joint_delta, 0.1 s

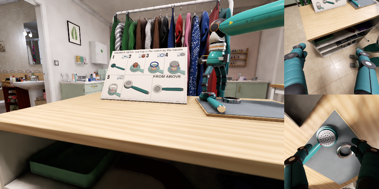R joints -39 92 64 83 -81 93 -90, 323 -658 932, 1 0 -100, -24 -97 0, 102, tips 0 -61 146, 12 59 147, -12 59 147. L joints 75 70 -10 99 -64 90 -127, 505 188 1089, 10 -75 -66, -100 -7 -6, 126, tips 0 75 145, 12 -74 147, -12 -74 147. Torso joints 400. Base. Head -45 9. Camera 164 -66 985, 70 -70 -16, -71 -71 0

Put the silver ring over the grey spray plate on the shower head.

R495472518504487514389486t500506500i500489500m500492500 L502500500500500501501500 T499 B500500500
